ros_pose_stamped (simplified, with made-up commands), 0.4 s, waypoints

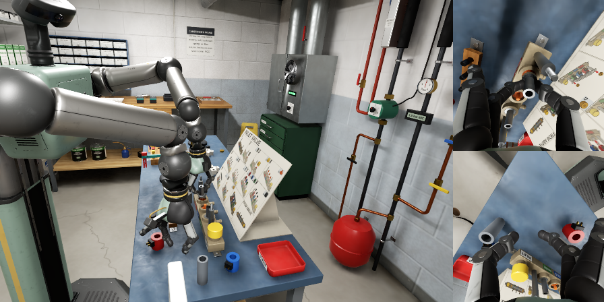R 497 -319 87, 0 0 -100, -84 54 0, 32, tips 0 -26 145, 23 103 129, 0 24 147, -23 100 132. L 553 -10 79, 9 2 -100, 84 53 9, 10, tips 0 16 144, 23 -84 143, 0 -12 145, -23 -78 145. Base. Camera 569 -884 564, 8 94 -35, 100 -7 5
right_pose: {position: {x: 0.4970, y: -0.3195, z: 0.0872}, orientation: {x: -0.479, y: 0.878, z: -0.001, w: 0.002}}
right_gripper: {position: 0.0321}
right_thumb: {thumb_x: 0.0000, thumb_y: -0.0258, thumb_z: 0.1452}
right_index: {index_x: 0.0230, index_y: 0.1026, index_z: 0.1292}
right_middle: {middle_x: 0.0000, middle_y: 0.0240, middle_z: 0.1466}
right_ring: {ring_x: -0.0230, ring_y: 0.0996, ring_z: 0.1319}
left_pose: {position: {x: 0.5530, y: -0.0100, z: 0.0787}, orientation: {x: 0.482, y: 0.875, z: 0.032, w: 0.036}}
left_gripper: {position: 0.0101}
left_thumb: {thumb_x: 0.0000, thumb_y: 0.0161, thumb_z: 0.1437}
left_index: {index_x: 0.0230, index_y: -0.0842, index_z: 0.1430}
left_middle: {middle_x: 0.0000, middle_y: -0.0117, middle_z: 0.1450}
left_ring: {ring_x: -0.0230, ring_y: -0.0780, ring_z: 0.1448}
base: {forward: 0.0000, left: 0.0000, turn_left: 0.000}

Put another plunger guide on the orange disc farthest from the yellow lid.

right_pose: {position: {x: 0.4971, y: -0.3195, z: 0.0870}, orientation: {x: -0.478, y: 0.878, z: -0.001, w: 0.002}}
right_gripper: {position: 0.0327}
right_thumb: {thumb_x: 0.0000, thumb_y: -0.0257, thumb_z: 0.1452}
right_index: {index_x: 0.0230, index_y: 0.1025, index_z: 0.1293}
right_middle: {middle_x: 0.0000, middle_y: 0.0242, middle_z: 0.1467}
right_ring: {ring_x: -0.0230, ring_y: 0.1030, ring_z: 0.1286}
left_pose: {position: {x: 0.5516, y: -0.0102, z: 0.0681}, orientation: {x: 0.481, y: 0.875, z: 0.031, w: 0.036}}
left_gripper: {position: 0.0000}
left_thumb: {thumb_x: 0.0000, thumb_y: -0.0040, thumb_z: 0.1346}
left_index: {index_x: 0.0230, index_y: -0.0900, index_z: 0.1388}
left_middle: {middle_x: 0.0000, middle_y: 0.0189, middle_z: 0.1274}
left_ring: {ring_x: -0.0230, ring_y: -0.0781, ring_z: 0.1447}
